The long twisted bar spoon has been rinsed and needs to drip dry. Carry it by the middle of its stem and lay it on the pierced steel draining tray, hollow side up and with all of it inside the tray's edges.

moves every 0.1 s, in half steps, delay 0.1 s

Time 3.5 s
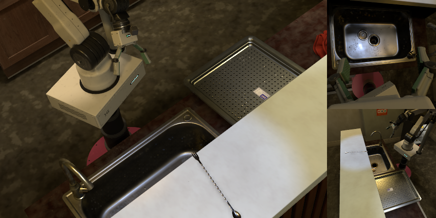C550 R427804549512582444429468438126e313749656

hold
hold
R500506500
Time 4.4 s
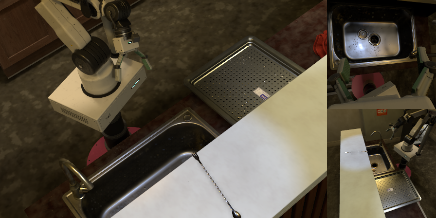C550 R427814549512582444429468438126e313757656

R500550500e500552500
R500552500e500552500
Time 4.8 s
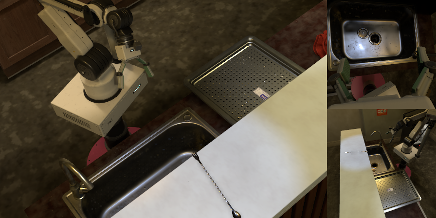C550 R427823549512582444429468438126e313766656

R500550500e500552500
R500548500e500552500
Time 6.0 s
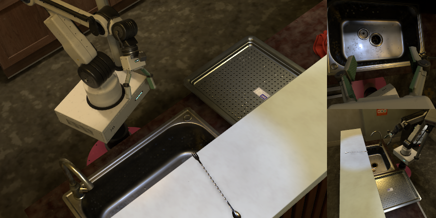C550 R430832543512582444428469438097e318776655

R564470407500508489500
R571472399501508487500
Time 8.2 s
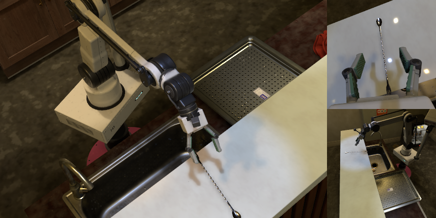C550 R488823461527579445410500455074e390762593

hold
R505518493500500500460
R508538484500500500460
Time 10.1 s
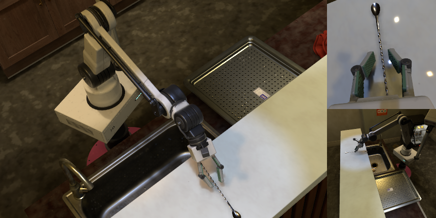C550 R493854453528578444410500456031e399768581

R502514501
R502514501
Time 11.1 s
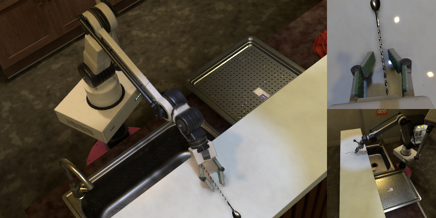C550 R494859453528578444410500455030e401768580

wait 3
R500502500
R500504500
hold
hold
R500504500500500500490
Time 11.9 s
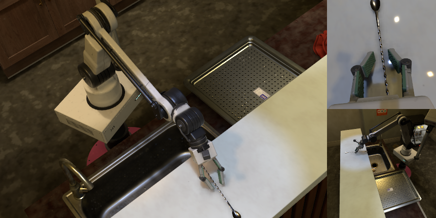C550 R494859453528578444410500455030e401768580

R500504500500500500490
R500504500500500500490
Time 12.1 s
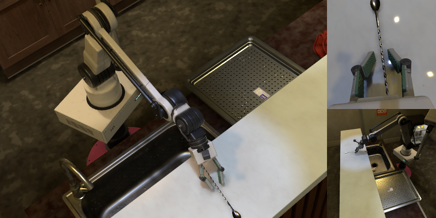C550 R493859453528578444410500456024e400768580

R501504498502500501479
hold
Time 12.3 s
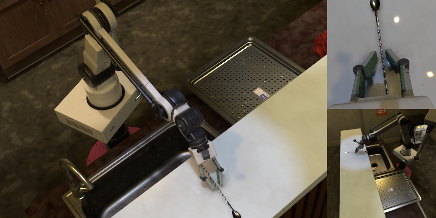C550 R493859453528578444410500455018e400768580

R501502498
hold
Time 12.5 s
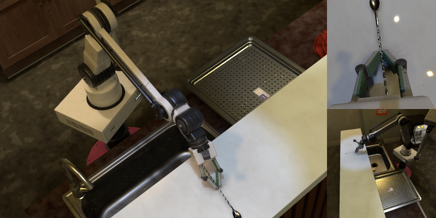C550 R494859453527578444410500455006e401769580

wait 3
R500498500
R500492500
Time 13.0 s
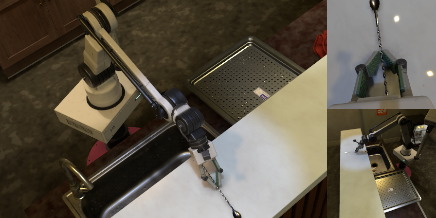C550 R494859453527579445410500455006e401769580

R500478500
R499460502
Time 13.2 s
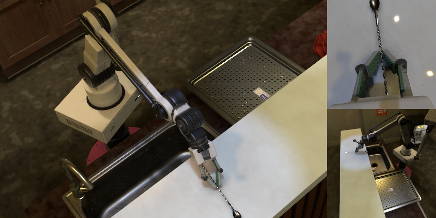C550 R494858453527579445410500456006e401768580

R502446505
R504434512
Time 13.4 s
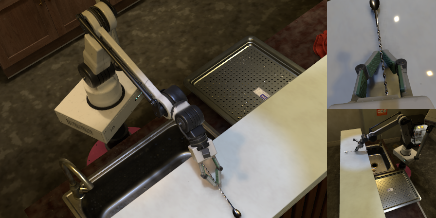C550 R494854453527579445410500456006e400768581

R505434519
R507442526
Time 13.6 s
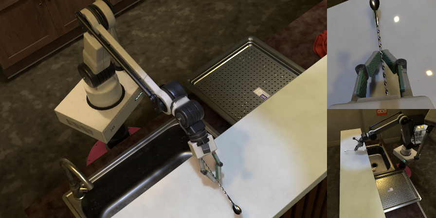C550 R494848454527579445410500455006e399767583

R507460522
R505480515
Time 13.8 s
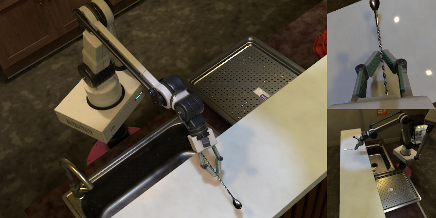C550 R495843457527579445410500455006e397766585

hold
hold
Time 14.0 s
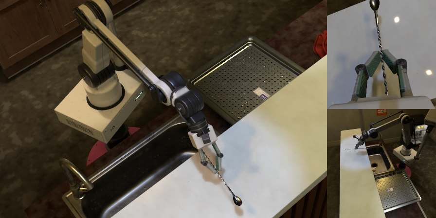C550 R495842458527579445410500456006e397765586

hold
R505496515
R509494531500498500500
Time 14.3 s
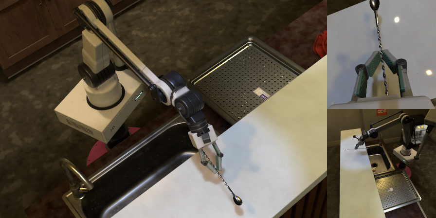C550 R495842458527579445410500456006e397765587

R517492556498496499500
R523490575500494500500
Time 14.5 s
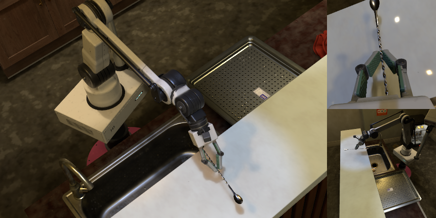C550 R496842460528579445411500455006e396765588

R529488597500490500500
R535488614500486500500
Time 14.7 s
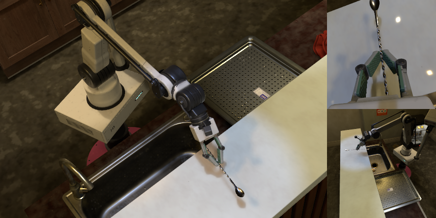C550 R498841466529578445411500454006e395763591

R538488624500482500500
R539490627500480500500
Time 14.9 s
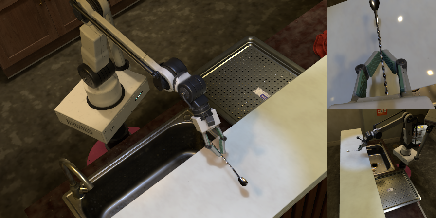C550 R500840476531578446413500450006e392762596

R539492627502480501500
R539492627503482499500
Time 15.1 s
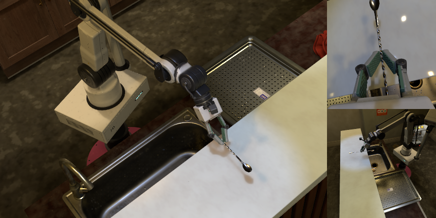C550 R504839487534578447416499445006e389760601

R539494627503482499500
R539496627500480500500
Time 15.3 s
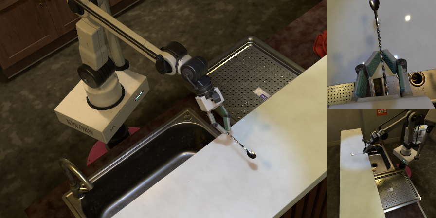C550 R507838498537578449419499441006e386759605

R538498628500480500500
R541498627502480501500
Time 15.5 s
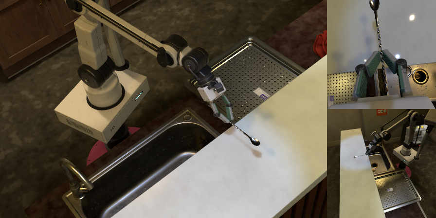C550 R511837510539578452423500436006e383758609

R541498627502480501500
R539500627502480501500
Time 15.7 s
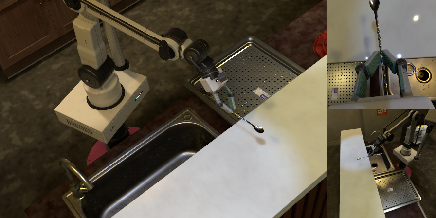C550 R514837521542578454427499432006e381758611

R539500627501482498500
R539500627501482498500
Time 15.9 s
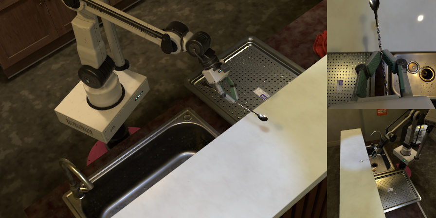C550 R518837532545578457431499428006e379757613

R538502628503480499500
R538504628502480501500
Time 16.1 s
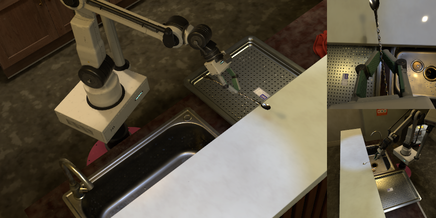C550 R521837544547578459435499424006e377757615

R539508627502480501500
R539514627500480500500
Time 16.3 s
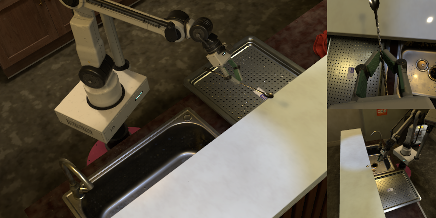C550 R524837555550578462440500420006e376757616

R538524624500480500500
R538532624500480500500
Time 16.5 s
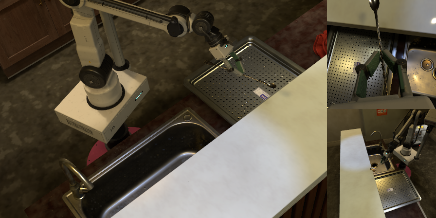C550 R528838566551578465444499417006e376757617

R538546618502482501500
R536558612502482501500
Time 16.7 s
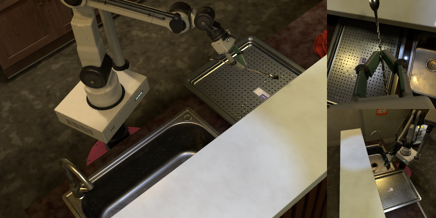C550 R531841577554578467449499414006e377757617

R533574603503480499500
R528586594503480499500
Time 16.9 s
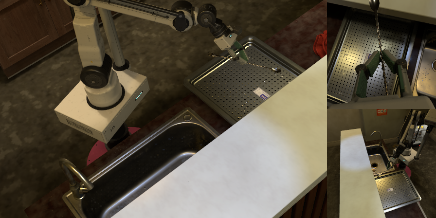C550 R534846588555578470454499411006e380757617

R525596585502480501500
R524604578502480501500
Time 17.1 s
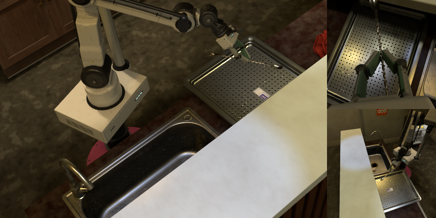C550 R537853596557578474459500409006e385758618

R521610568502482501500
R517616560502482501500
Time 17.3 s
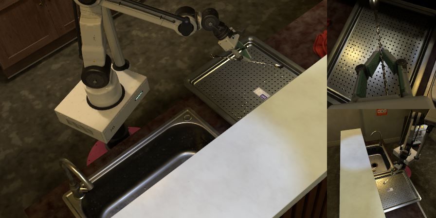C550 R539862603559578478465500406006e390759618

R514620553499484502500
R514622546499488502500
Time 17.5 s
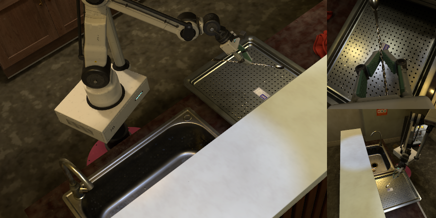C550 R541872609560578481470500405006e397761619

R512624541
R510624534
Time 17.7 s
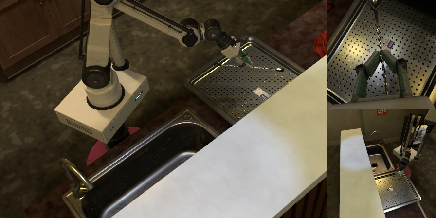C550 R542883613561578483474499403006e406763620

R508614524
R504600517
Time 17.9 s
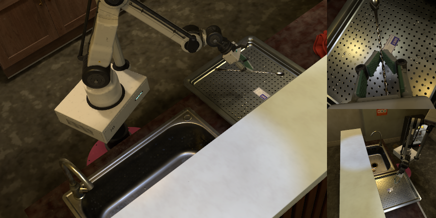C550 R543895616561578484475499403006e415767621

R503580510
R500562506
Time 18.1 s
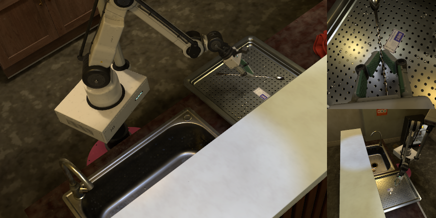C550 R544904618561578484475499403006e423771622

R501544503
R499530502
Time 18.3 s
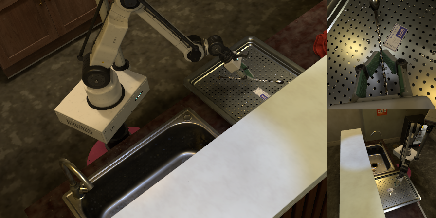C550 R544910619561578484475499403006e428774623

R500516500
hold
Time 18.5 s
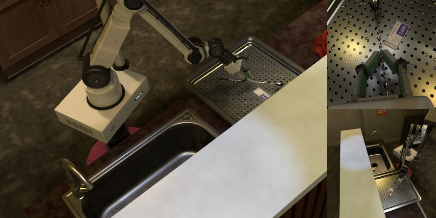C550 R544913619560578484475499403006e430775623

hold
hold
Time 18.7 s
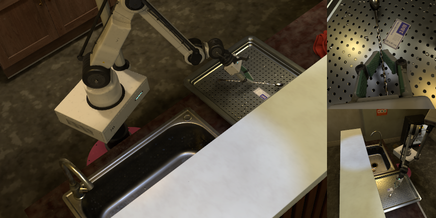C550 R544914619560578484475499403006e431776623

R500500500
R500504500502500501500
R502508501
R502512501
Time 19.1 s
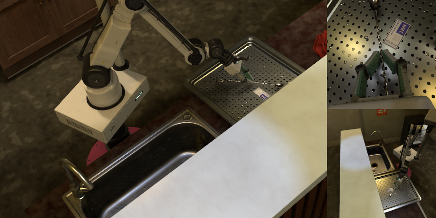C550 R544914619560578484475500403006e431776623

R502514501
R502514501
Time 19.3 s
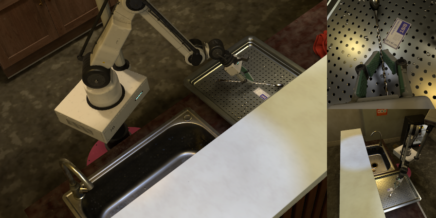C550 R544915619560578484475500403006e432776623

R500514500
R500514500
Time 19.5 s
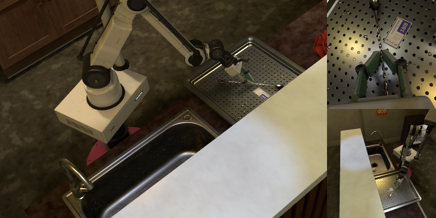C550 R544917619560578484475500403006e433777623

R500512500
R500512500
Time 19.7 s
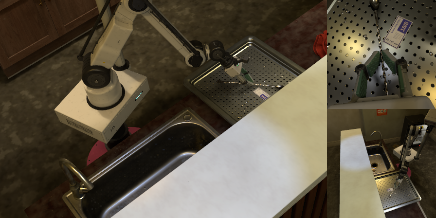C550 R544918619560578484475500403006e434778623

R500512500
R500500500
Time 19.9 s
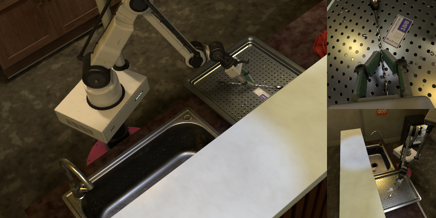C550 R544919619560578484475500403006e435778623

hold
hold
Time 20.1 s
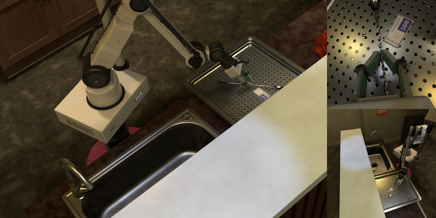C550 R544919619560578484475500403006e435778623

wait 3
R500500500500500500540
R500498500500500500540
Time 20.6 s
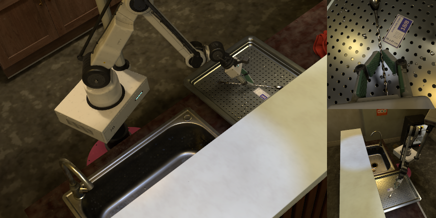C550 R544919619560578484475500403006e435778623

R500498500500500500540
R500496500500500500540
